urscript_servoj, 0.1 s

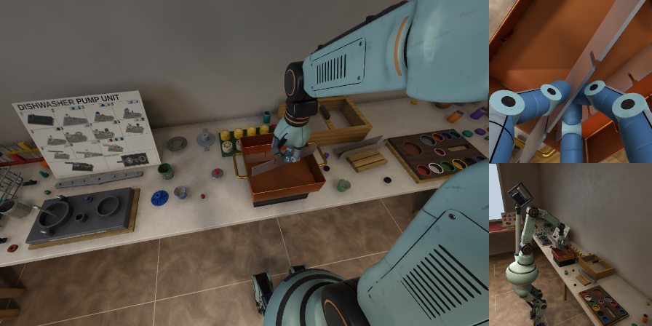R joints -2 2 118 0 53 -12, 369 10 209, -1 0 -100, 97 23 -1, 0, tips 0 -8 146, 5 4 146, -6 5 145. Torso joints 275. Base. Head -10 55. Camera 44 197 674, 57 -10 -82, -17 -98 0
servoj([-0.0295, 0.0322, 2.0620, -0.0072, 0.9184, -0.2014])
rq_move(255)
set_thumb([0.000, -0.008, 0.146])
set_index([0.005, 0.004, 0.146])
set_middle([-0.006, 0.005, 0.145])
set_torso([0.275])
set_base([0.000, 0.000, 0.0000])
set_head([-0.1746, 0.9587])

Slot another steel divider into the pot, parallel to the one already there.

servoj([-0.0211, 0.0498, 2.0561, 0.0093, 0.9226, -0.2198])
rq_move(219)
set_thumb([0.000, 0.013, 0.133])
set_index([-0.018, -0.011, 0.126])
set_middle([0.017, -0.010, 0.126])
set_head([-0.1725, 0.9595])
